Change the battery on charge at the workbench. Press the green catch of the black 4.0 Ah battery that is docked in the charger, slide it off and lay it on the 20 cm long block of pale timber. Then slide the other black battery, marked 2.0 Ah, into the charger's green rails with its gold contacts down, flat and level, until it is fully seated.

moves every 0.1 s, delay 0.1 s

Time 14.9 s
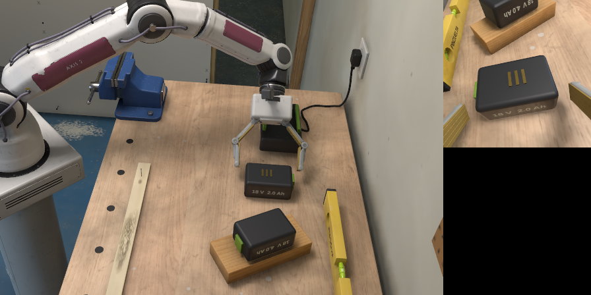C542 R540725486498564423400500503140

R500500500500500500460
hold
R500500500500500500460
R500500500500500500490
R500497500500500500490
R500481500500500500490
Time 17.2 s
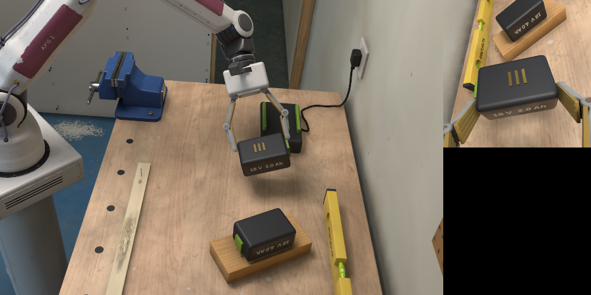C542 R533706488527568432404527489112

R468496512518490486500
R468496512519491487500
R469497513520492488500
R469497513521493489500
R469498512522494490500
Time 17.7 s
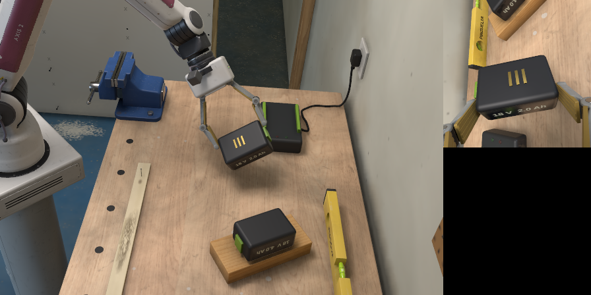C542 R519705494553574458416552485112

R468498512522495492500
R468498512523496494500
R468499512524496495500
R468499512524496497500
R469500512523497498500
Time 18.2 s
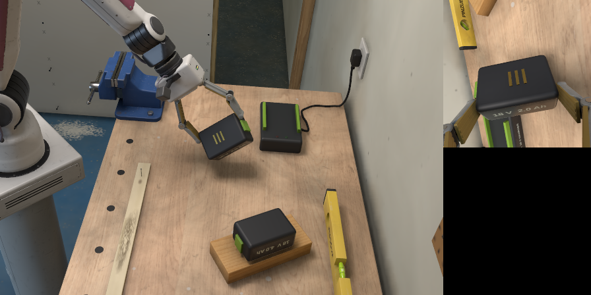C542 R507704499563576488423564499112

R471500511522498500500
R474501510520498502500
R475502509518498503500
R475503510518498506500
R471504510519498508500
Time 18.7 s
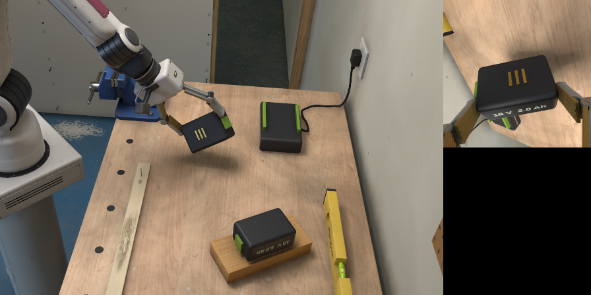C542 R496705504563577513422561515112

R470505511520498510500
R470506510520497512500
R472508510520497514500
R474510509519496516500
R476512508517495518500
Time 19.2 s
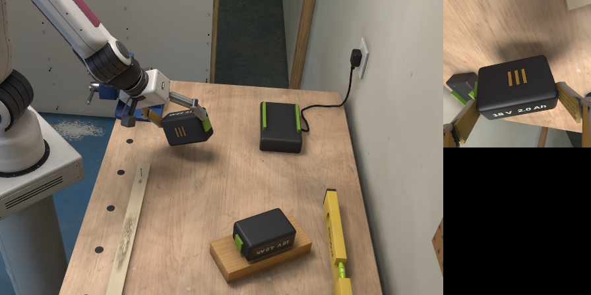C542 R484708508549579537413542527112

R479514507516494519500
R481515507514494520500
R482517506513494520500
R483517506510494518500
R484518505507496513500
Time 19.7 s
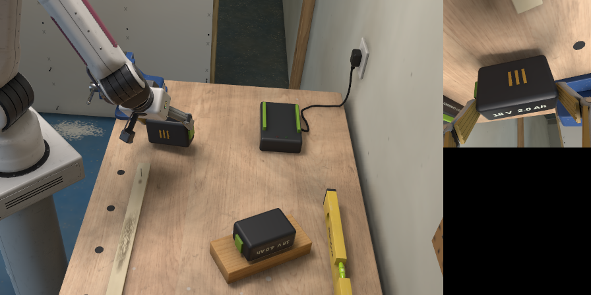C542 R475714512524578557404510526112

R488515505504498507532
R492510503502499503500
hold
hold
R499502500500500501500
